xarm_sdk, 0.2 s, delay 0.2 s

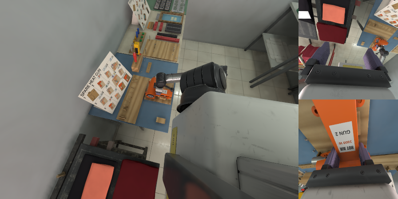R 154 -445 944, 0 0 -100, 5 100 0, 51. L 454 119 1521, 0 0 -100, 0 -100 0, 94. Base. Head -80 69. Camera 170 -55 1710, 6 -36 -93, -98 -17 0
right.set_servo_cartesian([154.1, -444.5, 944.1, -179.9, -0.2, 177.2])
right.set_gripper_position(465)
left.set_servo_cartesian([453.8, 118.5, 1520.7, -180.0, 0.0, 0.0])
left.set_gripper_position(850)
base.move(0.0, 0.0, 0.0)
head.move(-80.0, 68.7)

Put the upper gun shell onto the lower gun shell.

right.set_servo_cartesian([154.1, -444.8, 934.4, -179.8, -0.2, 177.2])
right.set_gripper_position(376)
left.set_servo_cartesian([453.8, 118.5, 1520.8, -180.0, 0.0, 0.0])
base.move(-0.1, 0.0, 0.0)
head.move(-79.9, 68.7)
